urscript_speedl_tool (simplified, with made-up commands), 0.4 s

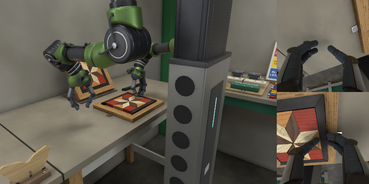R -2 379 1047, 2 100 -1, 63 -1 78, 19, tips 0 -18 145, 12 19 147, -12 19 147. L -242 333 774, -1 100 0, 96 1 29, 25, tips 0 21 145, 12 -21 147, -12 -21 147. Base. Camera 426, 0 34 94, 100 1 0

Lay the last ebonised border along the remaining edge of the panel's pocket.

right: speedl(in_tool([0.070, 0.074, -0.042, 0.03, 0.00, 0.68]), a=5)
right: rq_move(204)
right: set_thumb([0.000, -0.004, 0.000])
right: set_index([0.000, 0.000, 0.000])
right: set_middle([0.000, 0.000, 0.000])
left: speedl(in_tool([0.000, 0.000, 0.000, 0.00, 0.00, 0.00]), a=5)
left: rq_move(204)
left: set_thumb([0.000, 0.000, 0.000])
left: set_index([0.000, 0.000, 0.000])
left: set_middle([0.000, 0.000, 0.000])
set_base([0.000, 0.000, 0.000])
